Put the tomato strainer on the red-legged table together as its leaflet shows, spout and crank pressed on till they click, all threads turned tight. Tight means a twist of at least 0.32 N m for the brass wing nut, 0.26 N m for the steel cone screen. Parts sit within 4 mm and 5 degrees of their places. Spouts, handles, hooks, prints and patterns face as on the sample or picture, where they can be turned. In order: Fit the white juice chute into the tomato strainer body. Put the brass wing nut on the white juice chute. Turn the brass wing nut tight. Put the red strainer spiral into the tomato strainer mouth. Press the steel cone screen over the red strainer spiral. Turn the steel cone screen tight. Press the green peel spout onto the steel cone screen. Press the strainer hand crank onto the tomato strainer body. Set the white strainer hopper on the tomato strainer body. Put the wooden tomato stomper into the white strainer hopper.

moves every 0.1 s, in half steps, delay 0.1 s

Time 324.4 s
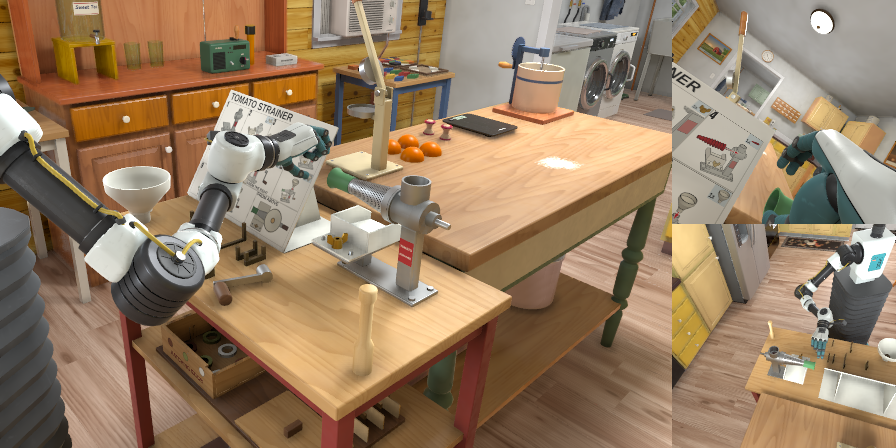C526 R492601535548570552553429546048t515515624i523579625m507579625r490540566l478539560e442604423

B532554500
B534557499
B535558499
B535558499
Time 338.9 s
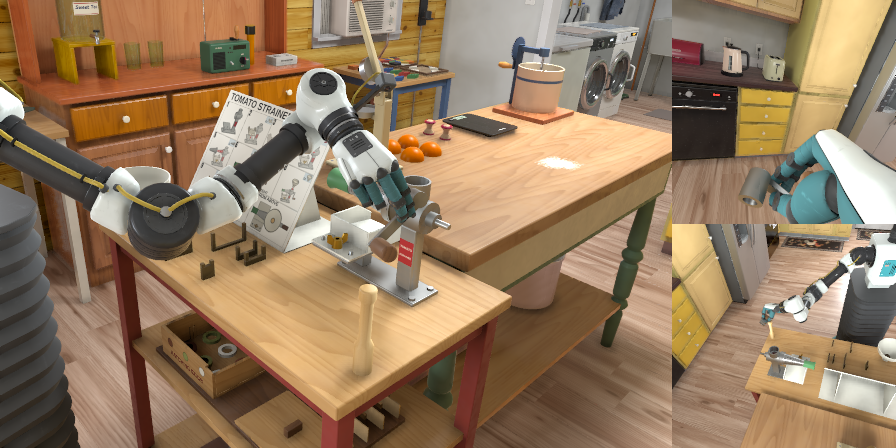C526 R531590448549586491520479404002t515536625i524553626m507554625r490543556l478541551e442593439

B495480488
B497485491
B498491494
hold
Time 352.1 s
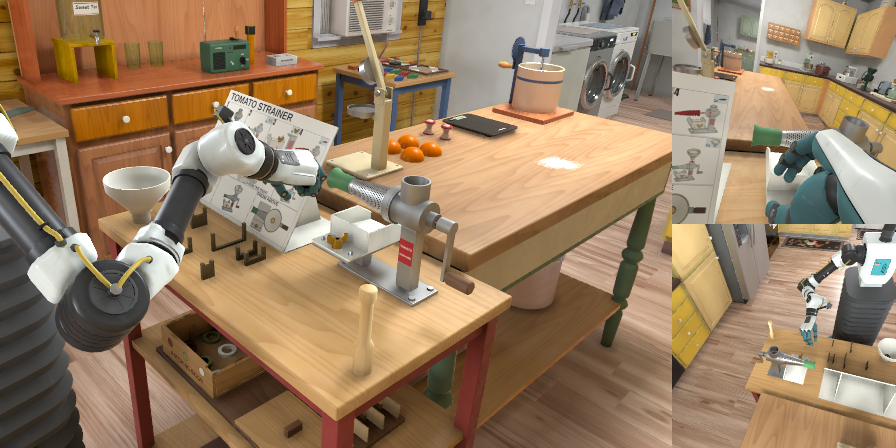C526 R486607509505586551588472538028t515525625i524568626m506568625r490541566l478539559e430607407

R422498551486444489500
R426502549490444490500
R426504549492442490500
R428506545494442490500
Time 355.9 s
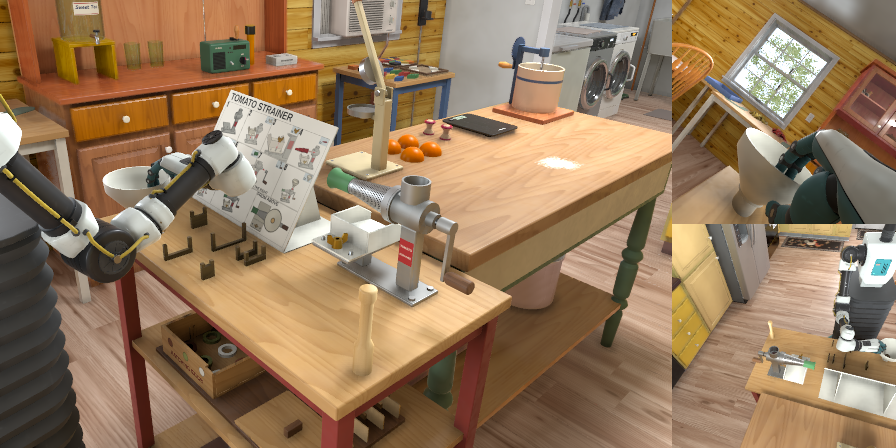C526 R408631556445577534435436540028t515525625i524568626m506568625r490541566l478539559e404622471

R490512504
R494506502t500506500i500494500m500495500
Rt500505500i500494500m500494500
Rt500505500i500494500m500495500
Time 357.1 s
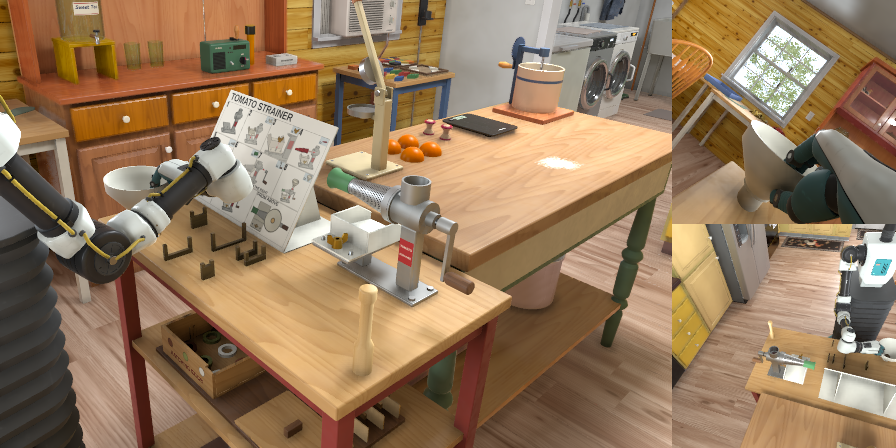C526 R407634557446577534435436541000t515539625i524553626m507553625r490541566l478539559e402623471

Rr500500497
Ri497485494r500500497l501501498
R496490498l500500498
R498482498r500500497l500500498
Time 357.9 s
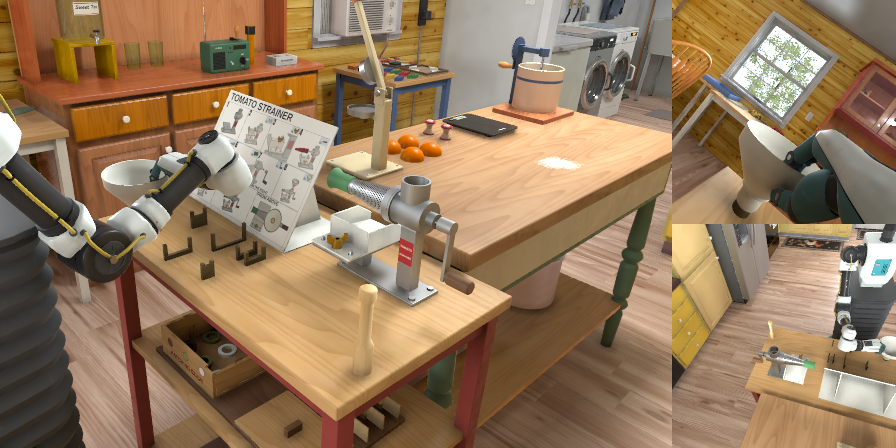C526 R407629557446577534435436541000t516540624i525551625m509552625r490540559l479540553e403622472

R498462500
R496474500i496490495r500501498l500501499
R496488500
hold
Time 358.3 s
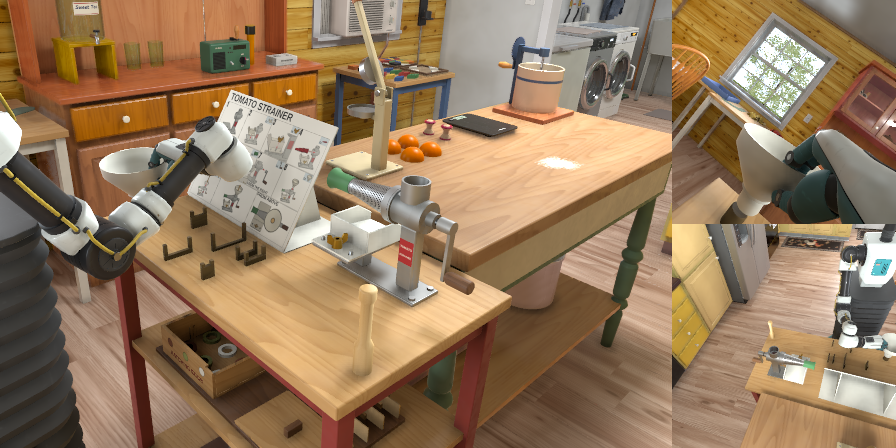C526 R407622556446577534435436541000t513539624i525550625m504553625r490541557l478541551e404621473

R498496500500500502500t507528486i496489495m501488493r500502499
hold
hold
R508492492500502500500
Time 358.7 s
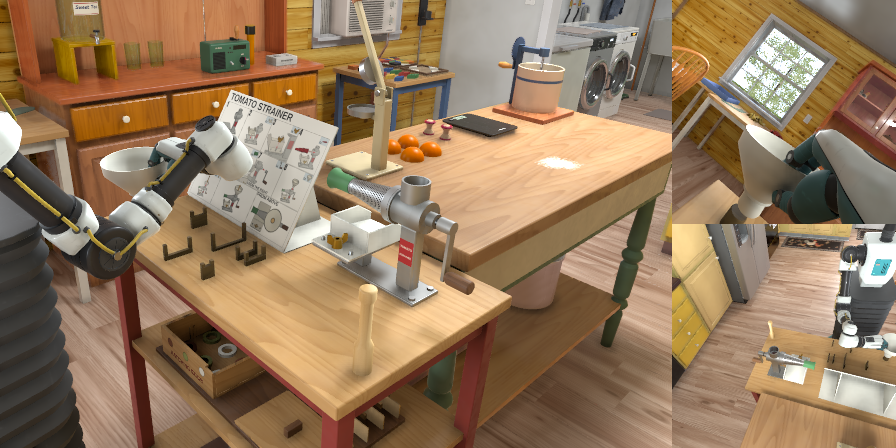C526 R407622557445577534435436541000t513539624i524551625m502552625r490543556l478542551e404621473

R523486485500506500500
R547476470502512502500
R566470458502518502500
R578464451500522502500
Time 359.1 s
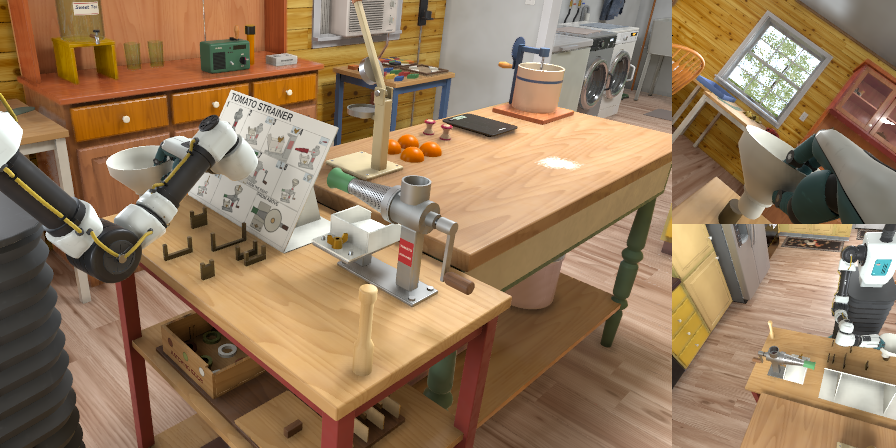C526 R413620553447576537438435544000t513539624i523551625m502552625r490543555l478542551e409622468

R582462451500524502500
R582460451500524502500
R582462451500522502500
R582460449500522502500
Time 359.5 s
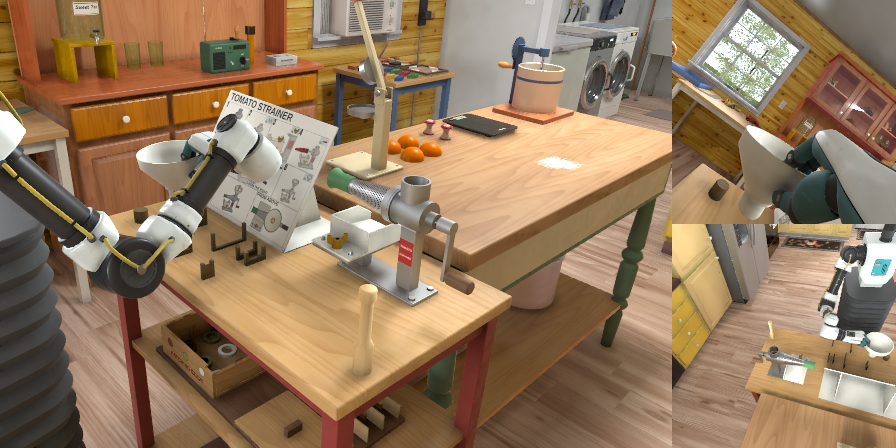C526 R431612543453576545447435554000t513539624i523551625m502552625r490543555l478542551e424618451

R584460449502524502500
R582460449502524502500
R582462449500524502500
R582462451500524502500i497488495m503487493
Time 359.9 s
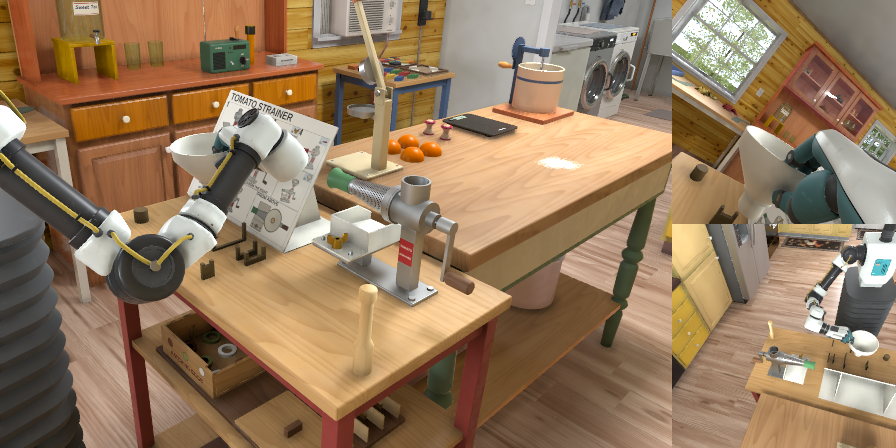C526 R450605533461575553458434562000t513539624i523551625m502552625r490543555l478542551e436609433

R584462451500524502500
R582462451500522502500
R582460449500522502500
R580460451502524502500
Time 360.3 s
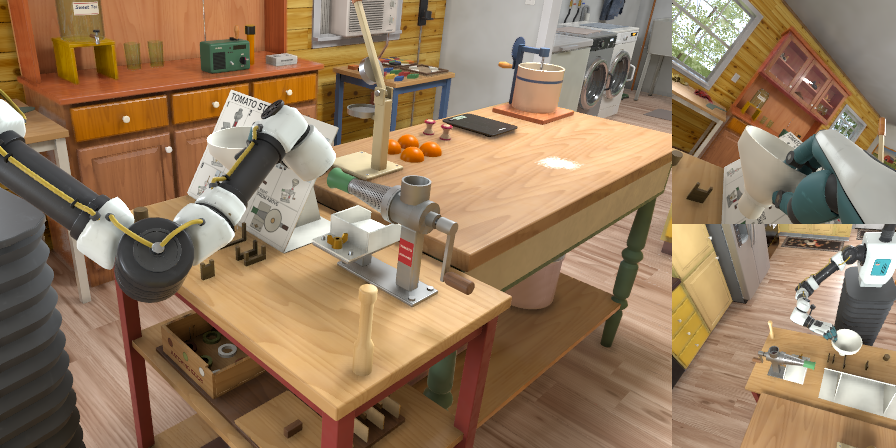C526 R469597522469575558470434569000t513539624i523550625m502552625r490543555l478542551e444596419

R582462451502524502500
R582462451500524502500
R582460451500524502500
R582460451500524502500
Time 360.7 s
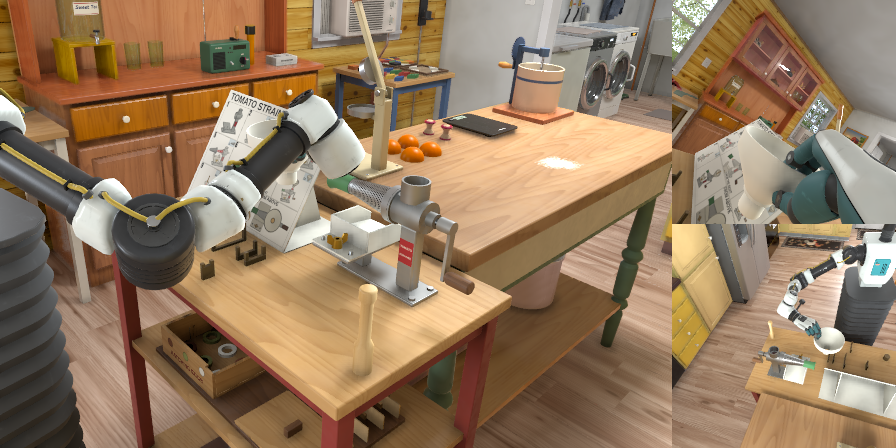C526 R487590512479575563484434573000t513539624i523550625m502552625r490543555l478542551e448584411

R582460451500524502500
R582460451500522502500t508530486i496488494m503486492
R582460451500522500500
R582462453500524500500
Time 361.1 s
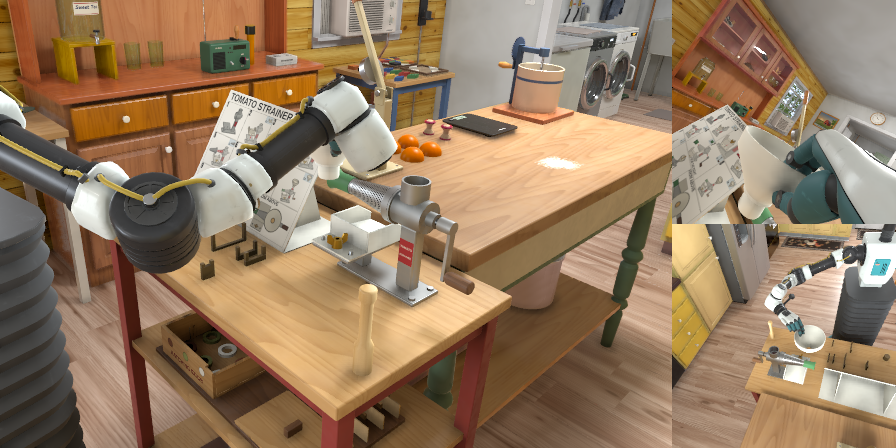C526 R506582501488574566498434575000t513539624i522550625m503552625r490543555l478542551e450577409

R582460451500524500500i500489496m500490494
R580460451500524502500
R580462453500524502500
R570470459500522500500i499487494
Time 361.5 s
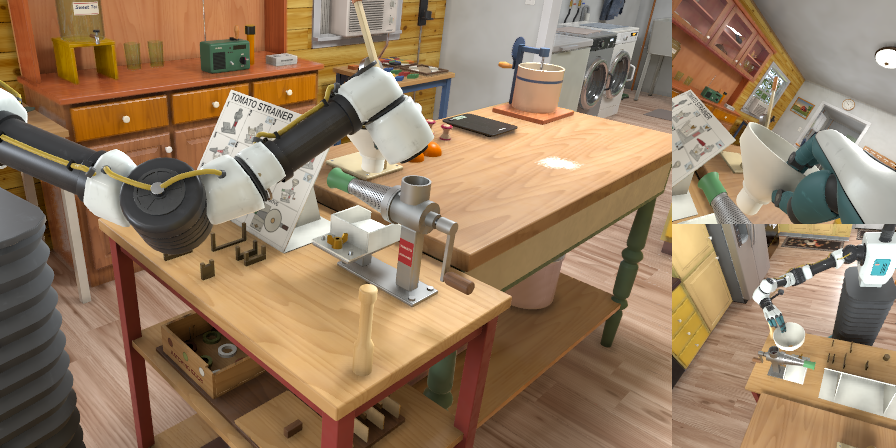C526 R525574491499575567511434574000t514539624i521551625m507551625r490543556l478542551e453573413

R557480466500518500500
R533498479500510500500
R512510492500504500500
R500514496
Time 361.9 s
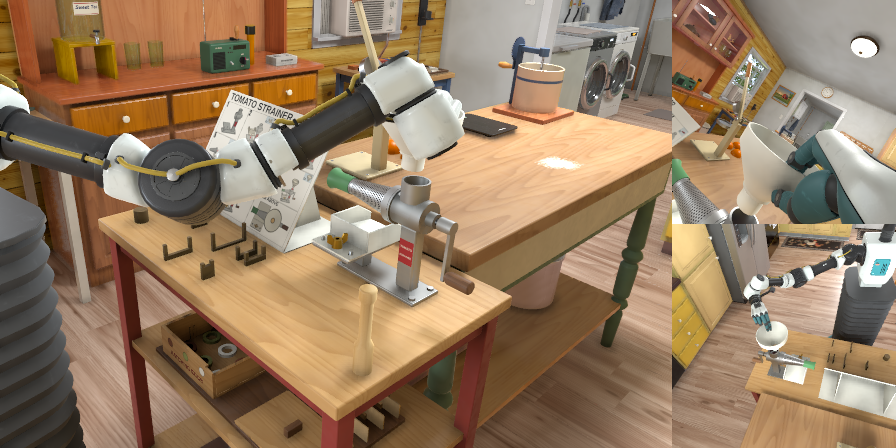C526 R538571484506575566521434572000t514539624i521551625m507551625r490543556l478542551e456569421

R494508498502502498500
hold
hold
hold
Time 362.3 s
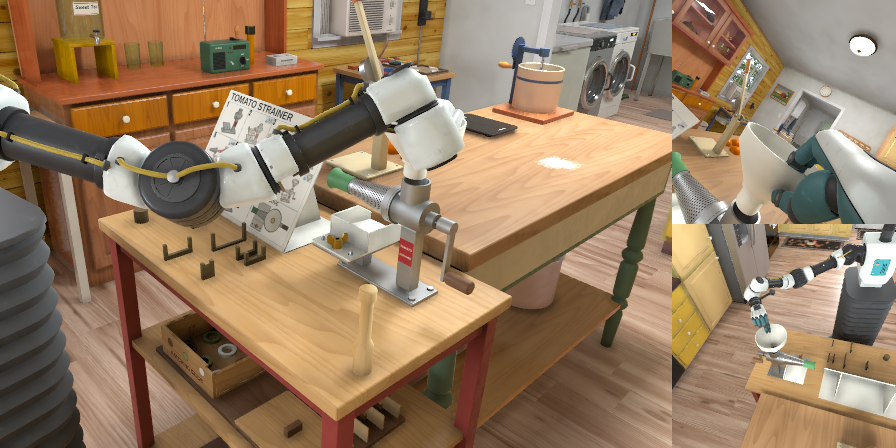C526 R539574483508574566522434572000t514539624i521551625m507551625r490543556l478542551e455570421

hold
hold
hold
R490494500
hold
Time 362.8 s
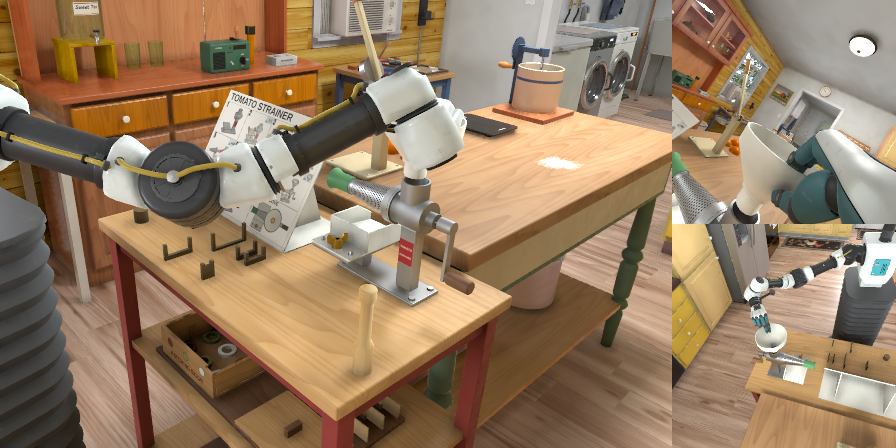C526 R539574483508574566522434572000t514539624i521551625m507551625r490543556l478542551e455570421

Ri499488495
hold
hold
R494496500500502498500
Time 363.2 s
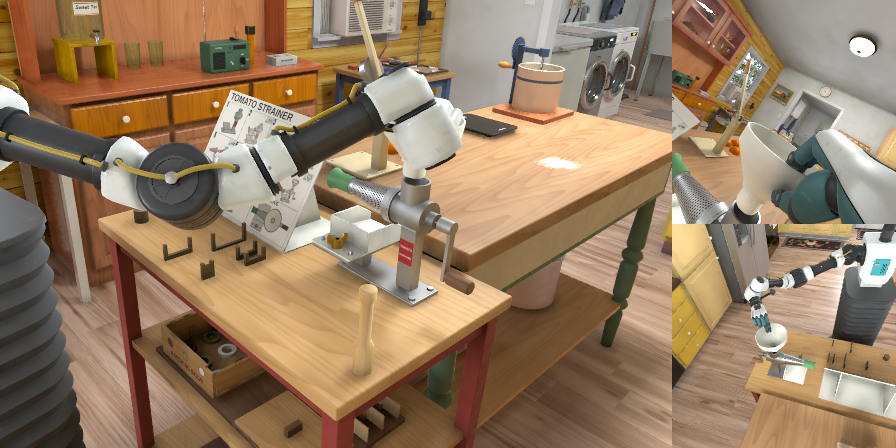C526 R539574483508574566522434572000t514540624i522551625m507552625r490543556l478542551e455570420

R494500500498504496500
R494504500496506494500
R492506500496506494500
R492508500498504496500
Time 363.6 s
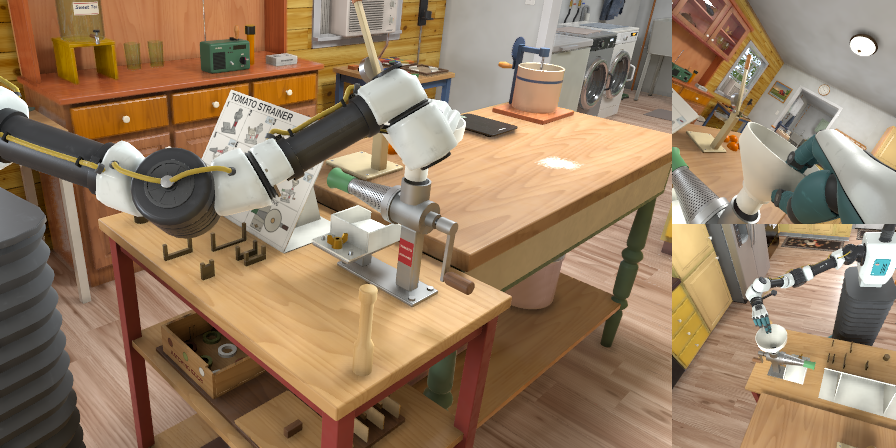C526 R539575483512576564522435573000t514540624i522551625m507552625r490543556l478542551e454571417

R494510500
R494512500
R494512500
R494512500
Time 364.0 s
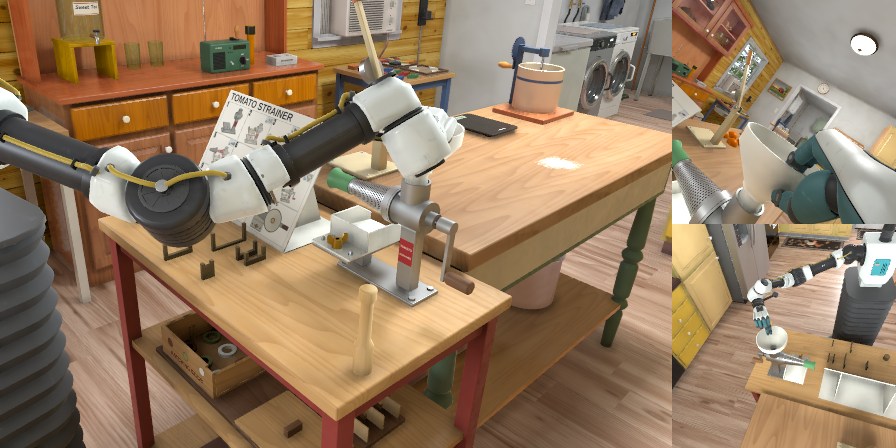C526 R538579483513576564522435573000t514540624i522551625m507552625r490543556l478542551e453573415

R494512498
R494512498
R494510500
R496506500
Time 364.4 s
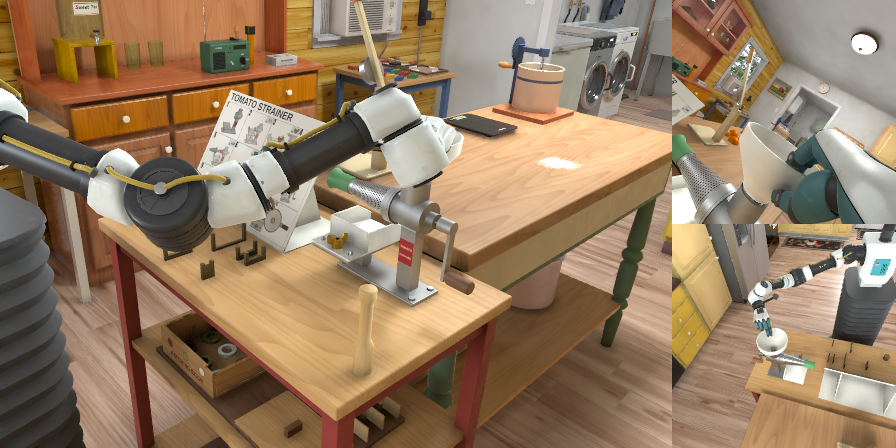C526 R538582483513576564522435573000t514540624i522551625m507552625r490543556l478542551e453574414

R496502500
hold
R494496500
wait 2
R494496500498500500500t503515495i500494498m499494497
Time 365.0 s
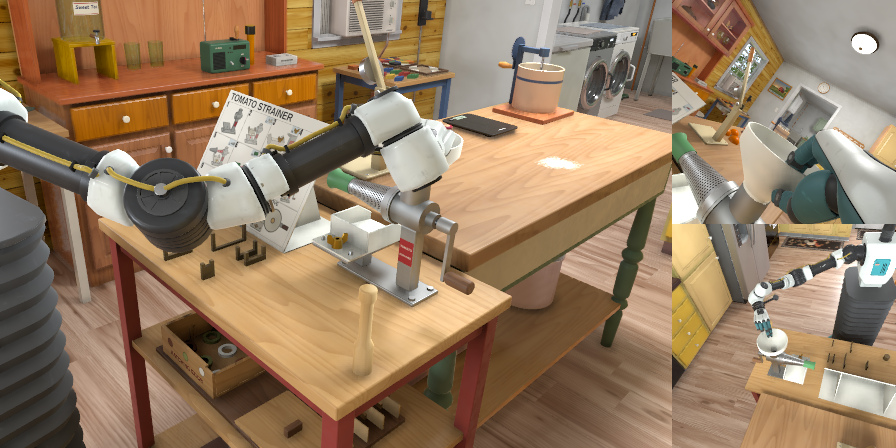C526 R538583483513576564522435573000t514540624i522551625m507552625r490543556l478542551e453574414

Rt500499500i500499500m500499500
Rt500498500i500502500m500502500
R496496500t500496500i500504500m500504500
Rt500491500i500512500m500512500r500499502l500499501
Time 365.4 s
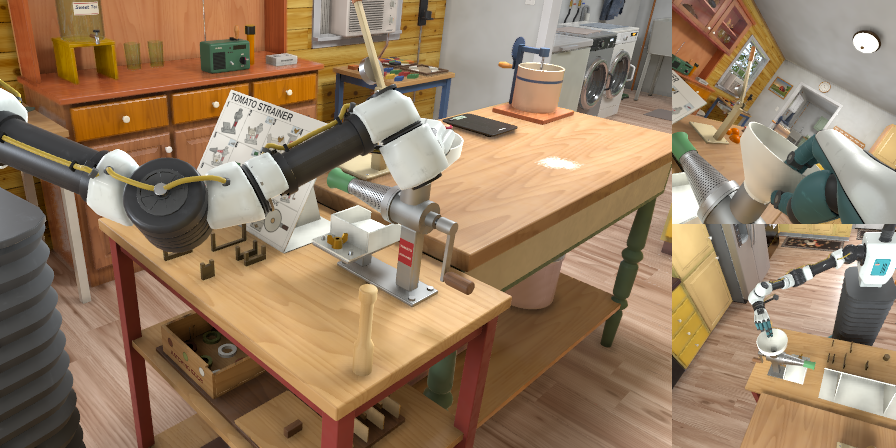C526 R538583483513577563522436573000t514537624i522553626m507553625r490543556l478542551e453574414

Rt501488500i500516499m500515500r500496504l500500503
Rt501492500i500511500m500510500r500499505l500499504
Ri501505500r500499504
Rr499501506l501498505
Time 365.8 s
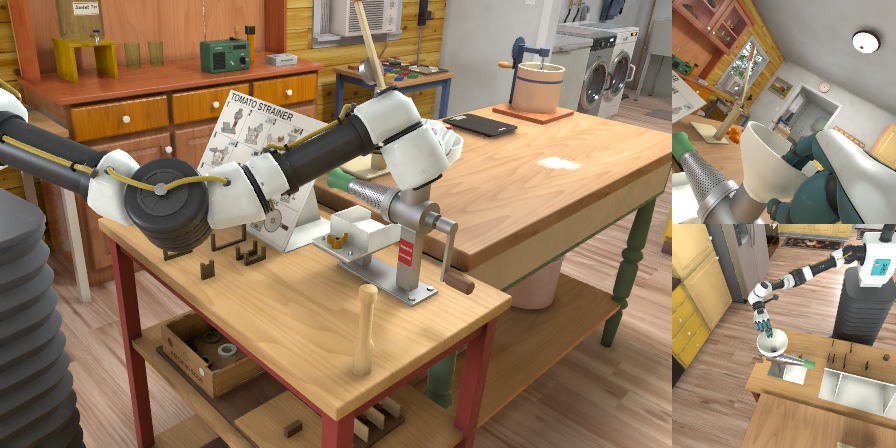C526 R538583483513576563522436573025t515527624i522567625m507567625r490540559l478541554e453574414

Rr499500506l501498503
Rl501499503
Rr500499502
Rl500500501
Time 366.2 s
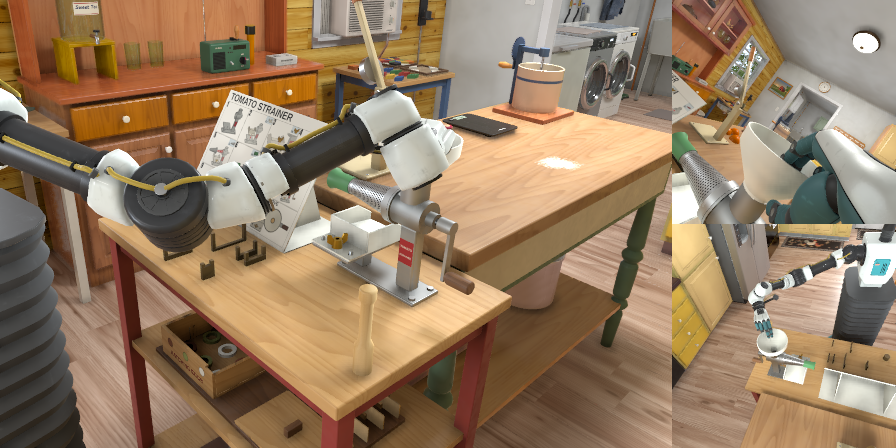C526 R538583483513576563522436573026t515526624i523568625m507567625r490541566l479539558e453574414

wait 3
R494492498
R494486496
R492474488
R493462482
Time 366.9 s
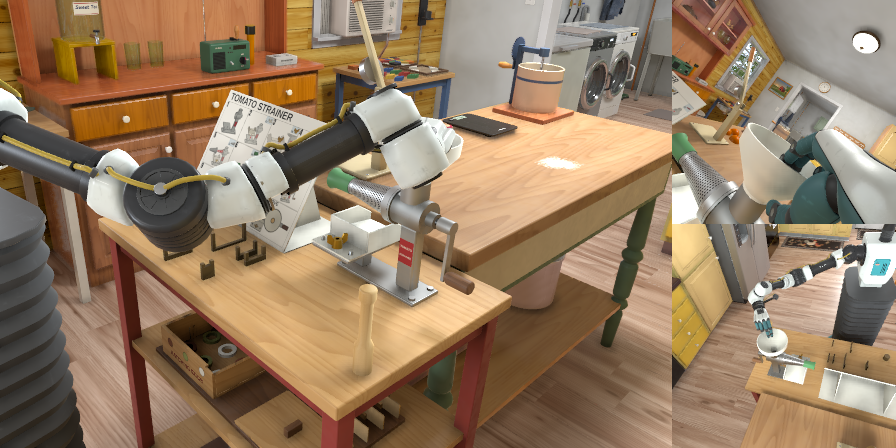C526 R538582483513576563522436573026t515526624i523568625m507567625r490540567l478539559e453574414

R491452476
R489448476
R491454478
R493464484
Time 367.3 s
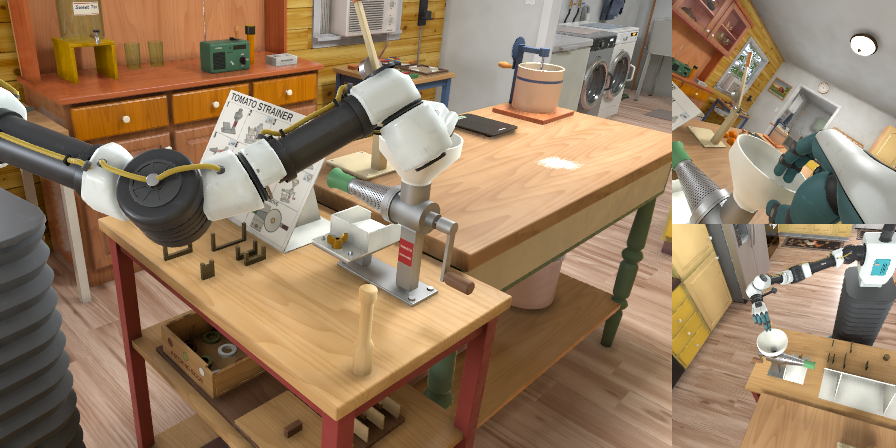C526 R537574478513577563522436573026t515526624i523568625m507567625r490540567l478539559e452569410

R494478490
hold
R496496500
hold
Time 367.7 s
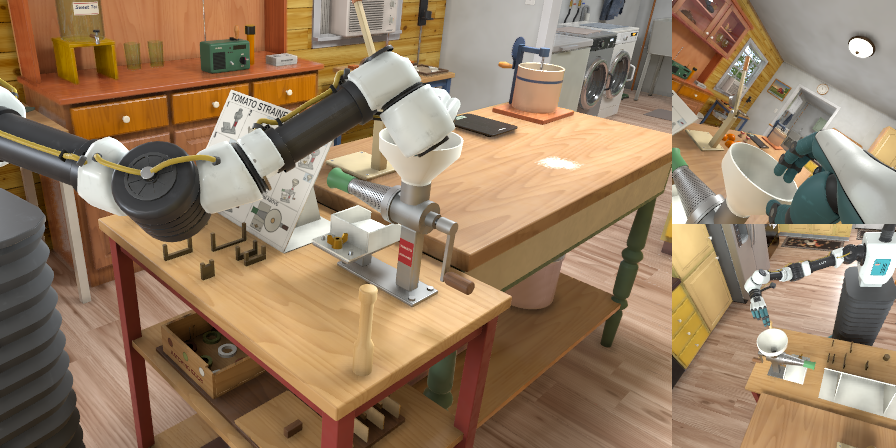C526 R537569476513576563522436573026t515526624i523568625m507567625r490540567l478539559e452567409

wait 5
Rt500499500i500501500m499499500
Rt500491502i499511502m499493496
R496496500t500477502i497525502m498481478
Rt500468499i495530499m499479462
Rt500471497i493526496m502488460
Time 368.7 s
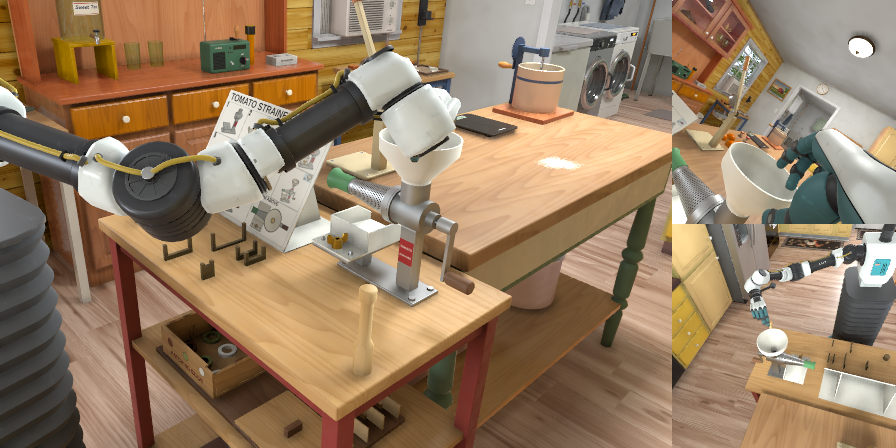C526 R537569476513576563522436573043t515511627i522586628m504552611r490540567l478539559e453567409

Rm501495473
Ri497506498m500499489
Rm500499495
hold
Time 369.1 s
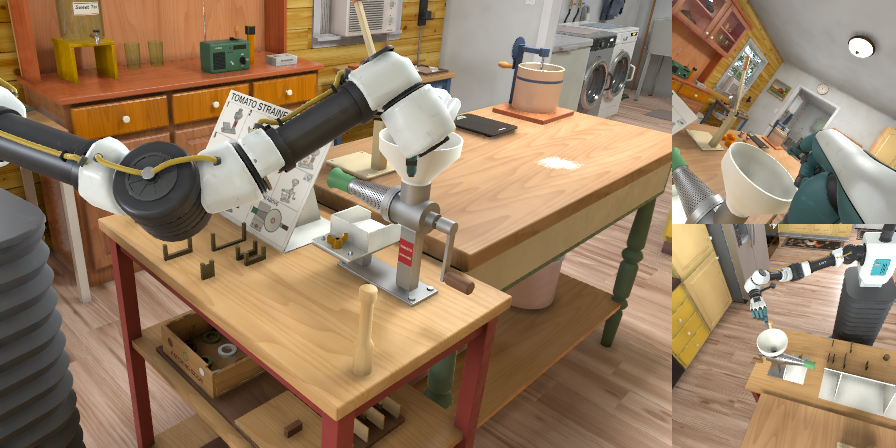C526 R537569476513576563522436573071t515488623i516606624m506544576r490540567l478539559e453567409

R492488512494502502500t500516502i499489502
R485470529480506507500
R479462529466516509500t500514501i500487501
R478472509458526506500t500508500i500489500
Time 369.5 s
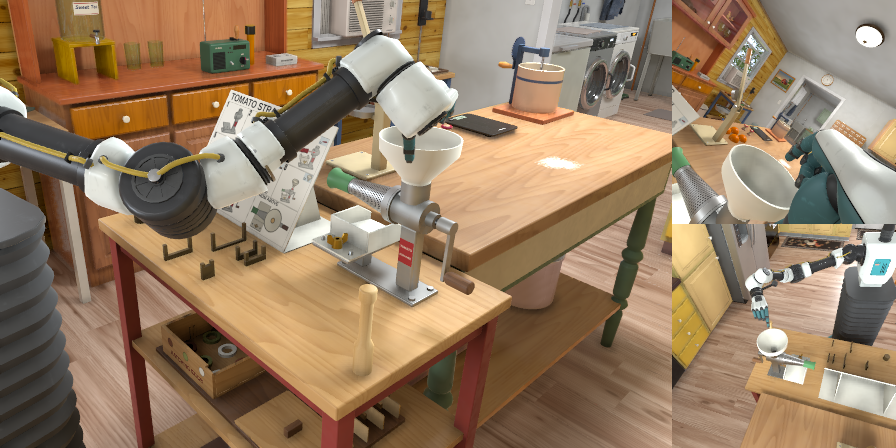C526 R536566479512583555526444578052t515502625i515595626m506544574r490540567l478539559e453568412

R478490487454534502500t500509499i500490499
R479504473454536500500t500509500i500490500
R475516465454538496500t500509500i500490500
R471528463454538494500t500505500m500500499r500500499
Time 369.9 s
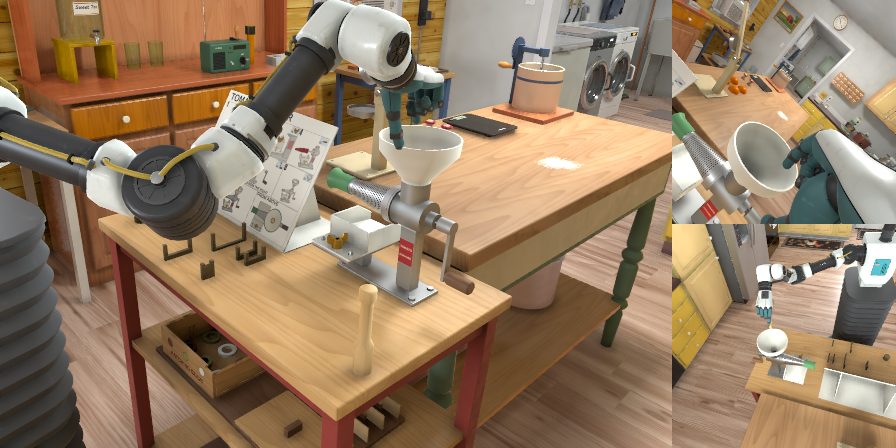C526 R532566475520596521547472583035t515513625i515582625m506544574r490540567l478539559e453570413

R465538461454538492500t500501500m500499500
R463544463458536490500t500498500m500499500
R465546463462536491500t500509498i501488498m500500499r500500499l501500499
R469544465468534491500t500502500i500499500m500501500r500500501l501500500
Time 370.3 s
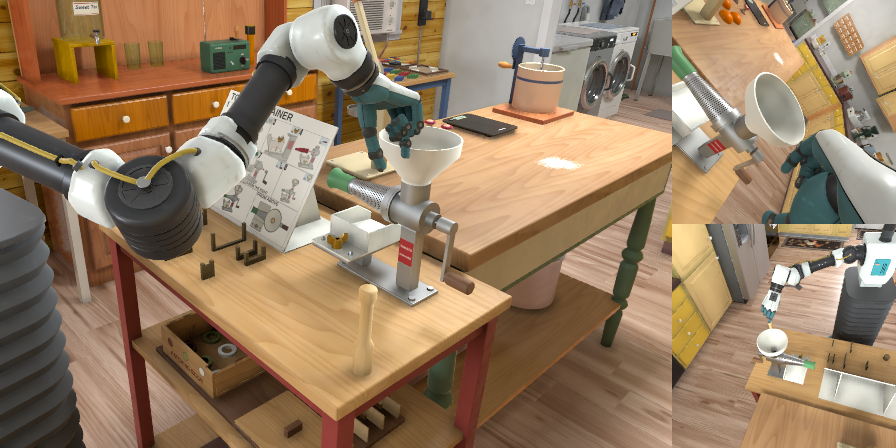C526 R526575465527595483568493573029t515515625i515576625m506543574r490540566l478539559e450571406

R475542469474532493500t500501500i500502500
R483538471480530497500m500500501l500500501
R489536476488528500500
R493532480494526498500i500501500
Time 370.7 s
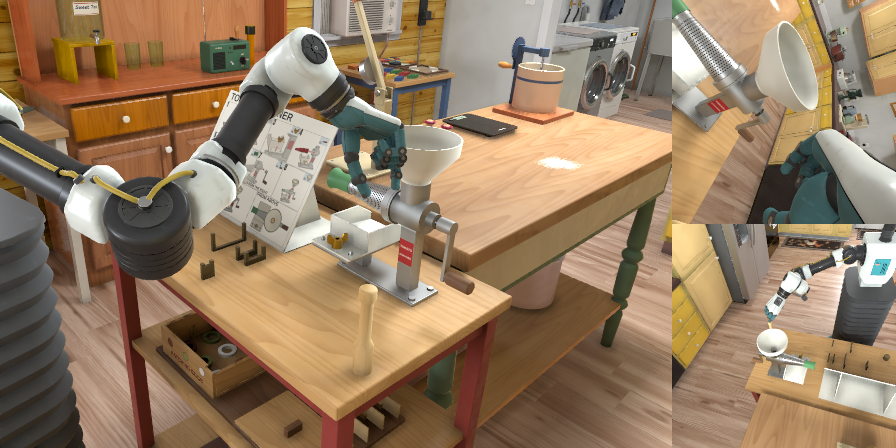C526 R521584458524589462583501555027t515518625i515575625m506544574r490540567l479539560e448578406

R495532480496526498500r500500499
R495530480498526500500
R495530480498526500500
R495530480498526498500
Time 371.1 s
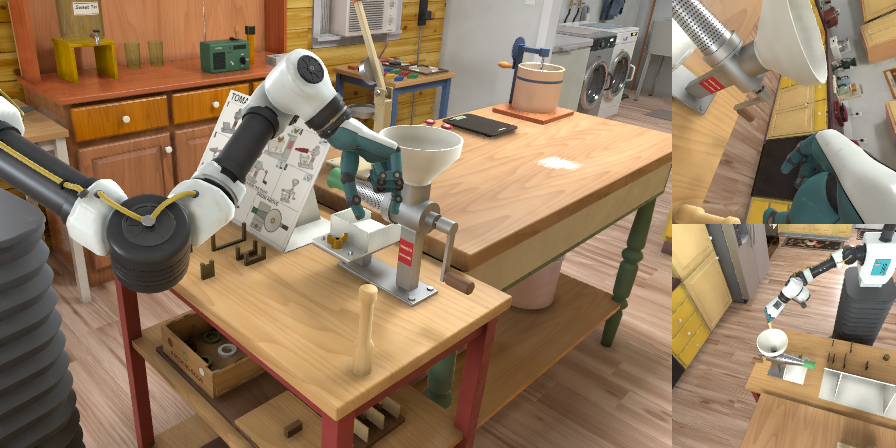C526 R520591453517588456593501538027t515518625i515576625m506543574r490540566l479539560e447585409

R495530480498526498500
R495530480498524500500
R495530480496524500500
R495530480496526498500
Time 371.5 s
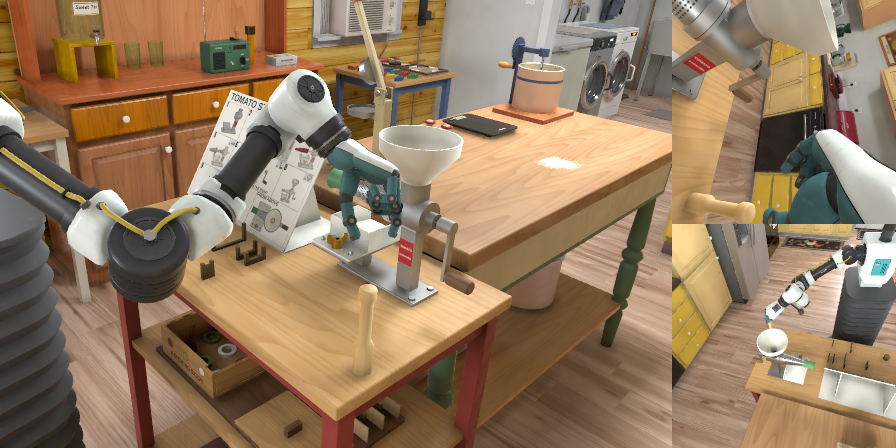C526 R520598448509588452598501520027t515518625i515576625m506543574r490540566l479539560e445590411

R495530480498526498500
R495528480498524498500
R495522484498520498500
R496514488498514500500
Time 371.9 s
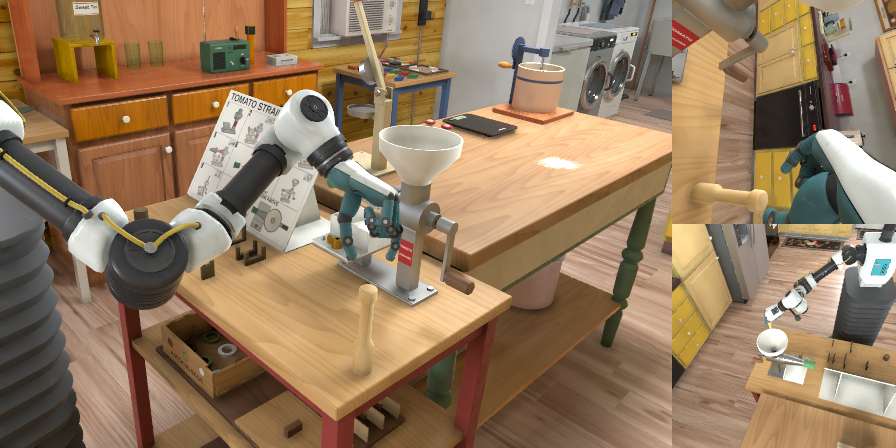C526 R519605444501587450600500502027t515518625i515576625m506543574r490540566l479539560e443595415

R498506494498508500500
hold
hold
hold
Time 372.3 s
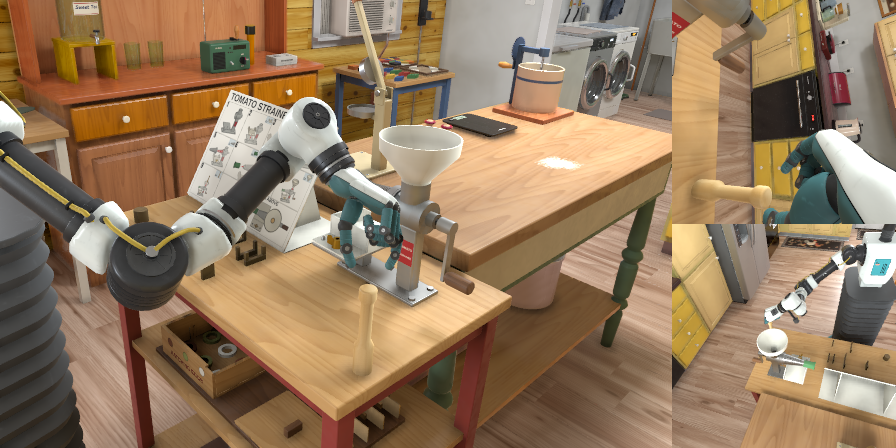C526 R519607442499586449600500497027t515518625i515576625m506543574r490540566l479539560e442597417

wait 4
R498510494
R497522486502500500500
R497526482
R497522484
R497520486
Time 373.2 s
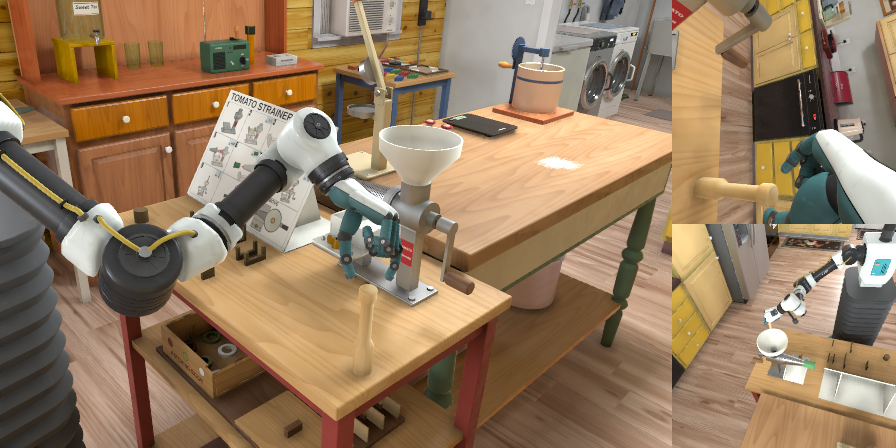C526 R519611440498587450600500497027t515518625i515576625m506543574r490540566l479539560e441596411

R496520488t500505500i500496500
R498514492
R498506496t500505500i500496500
R498500498t500505500i500496500
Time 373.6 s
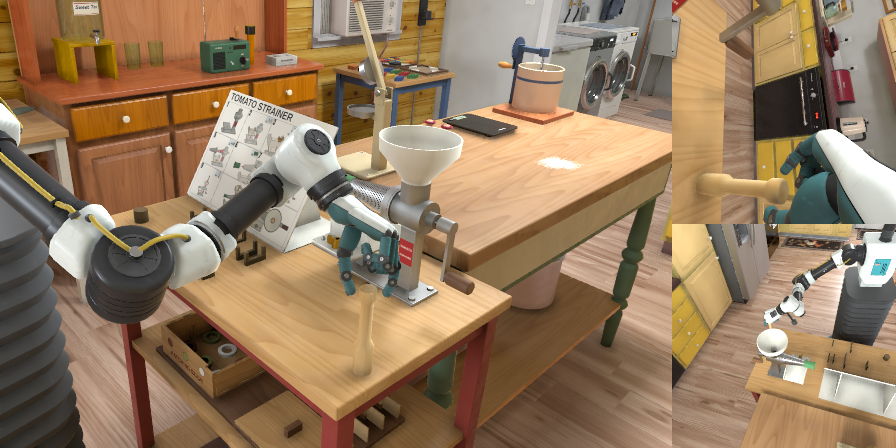C526 R518616437498587450600500497022t515521625i515573625m506543574r490540566l479539560e440594406

Rt500504500i500496500
Rt500504500i500496500
Rt500505500i500496500
Rt500505500i500496500
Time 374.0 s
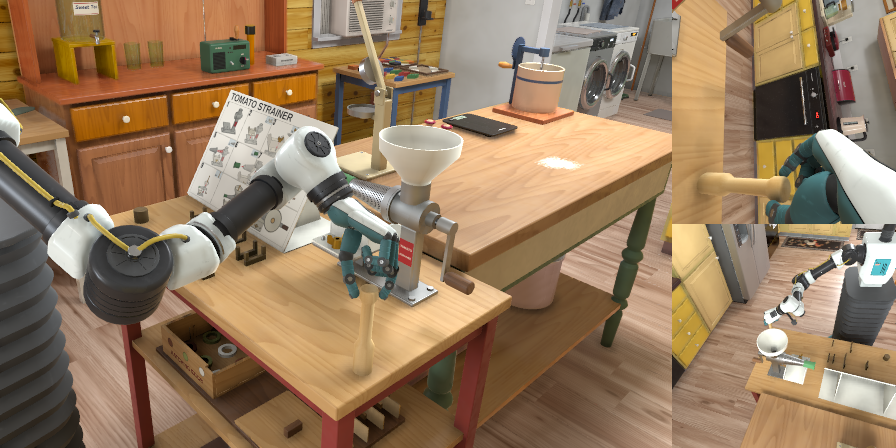C526 R518617437498587450600500497015t515526625i516569625m506543574r490540566l479539560e440594405

Rt500500499i500498500
Rt500506498i500494498m500500499l500500499
Rt501512497i501488497m500500497r500500497l501500497
Rt501518495i502484495
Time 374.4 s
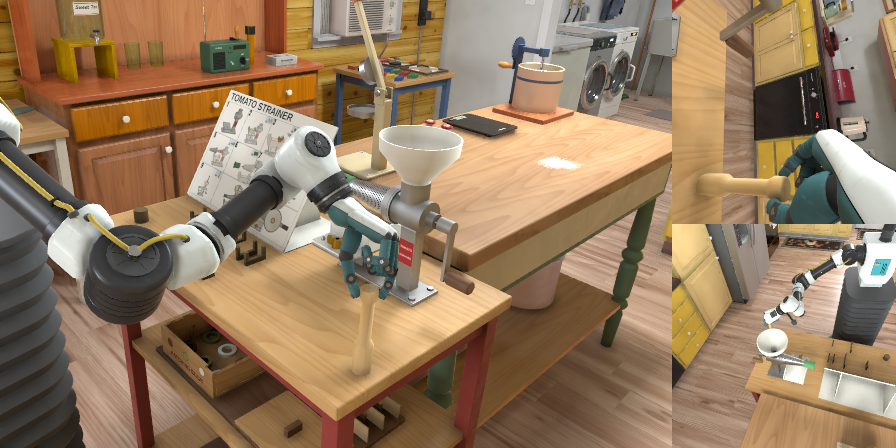C526 R518617437498587450600500497012t515528624i515567625m506543574r490540566l478539559e440594405

Rm500500497r500500497l501501497
R498492500i502484495m500500497r500500497l501500497
R498484500m500500497l500500498
R498472502m500500497r500500497l500500498
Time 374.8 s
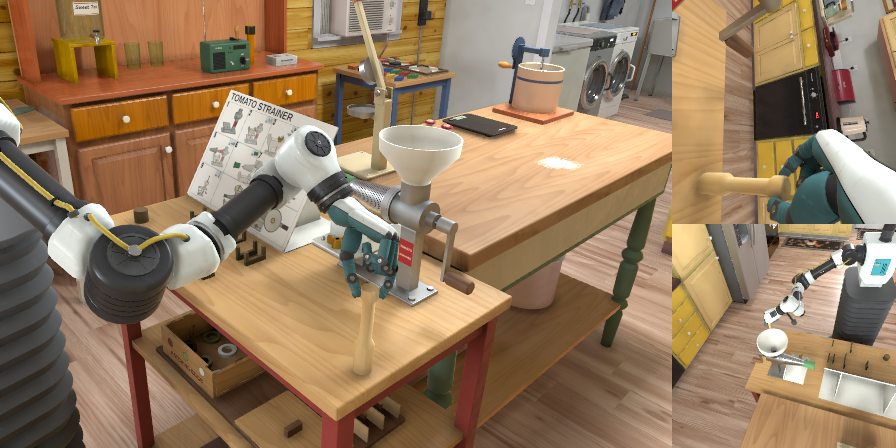C526 R518616437498587450600500497011t515529624i515567625m506543569r490540562l479539555e440593405

R498462502
R496456502m500500497r500501497l500501498
R496458500
R498468502m500500497r500501498l500501498
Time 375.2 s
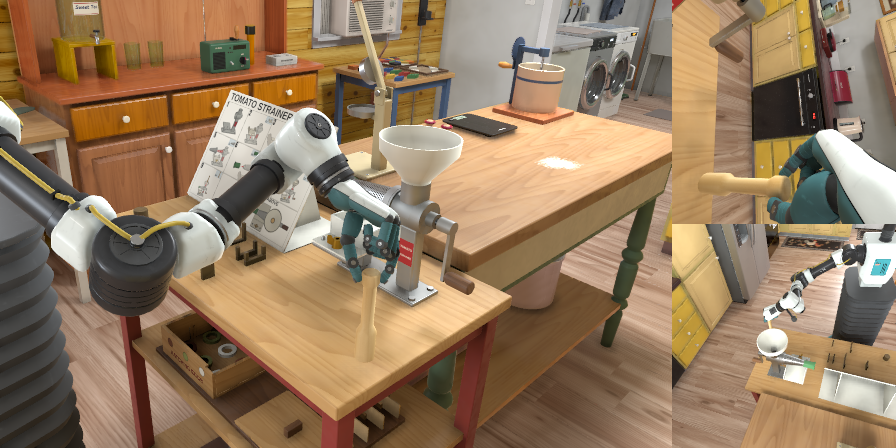C526 R518609437499587450600500497011t515529624i515567625m506543566r490540559l478540553e442590404

R498478502
R498488502
Rm500501499r500501499l500501499
R498496500
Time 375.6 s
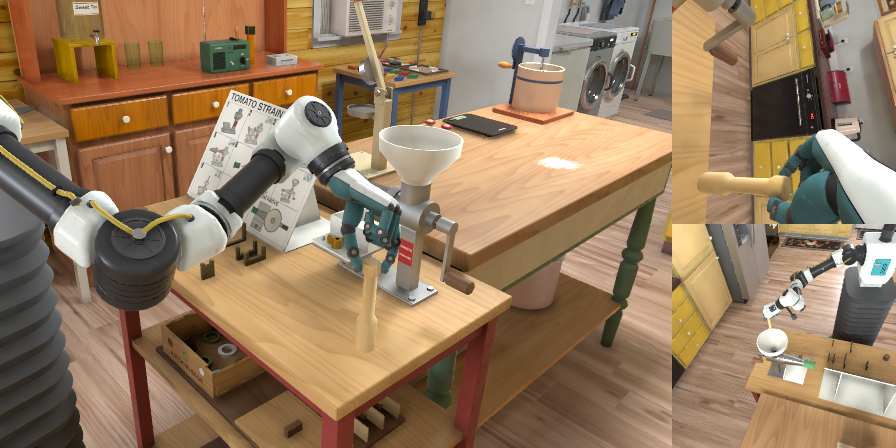C526 R518605437499587450600500497011t515529624i515567625m506543564r490541557l478541552e443588405

hold
R498494502m500501499r499502499
R500482506500498498500
R504466512500494498500
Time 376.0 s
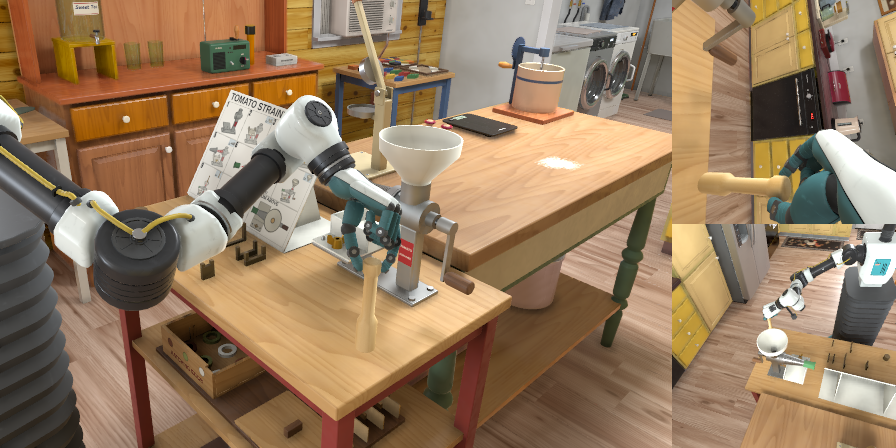C526 R518605437499587450600500497011t515529624i515567625m506545563r490542556l478542551e443588405

R509440522500488498500
R515418533500482498500
R519402539500478498500
R518398541498478498500
